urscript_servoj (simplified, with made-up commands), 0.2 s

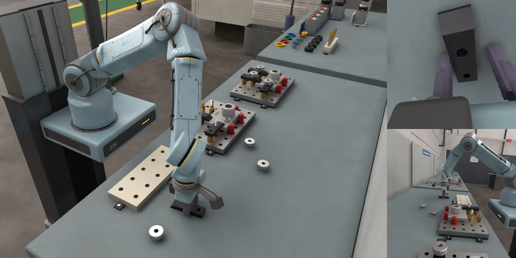R joints -8 55 -41 101 38 51 101, 559 -173 15, 1 0 -100, -9 100 0, 42. Torso joints 503. Base. Camera 871 -672 667, -42 72 -56, 86 51 0
servoj([-0.1351, 0.9630, -0.7155, 1.7652, 0.6664, 0.8930, 1.7550])
rq_move(107)
set_torso([0.503])
set_base([0.000, 0.000, 0.0000])

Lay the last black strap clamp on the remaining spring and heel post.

rq_move(249)
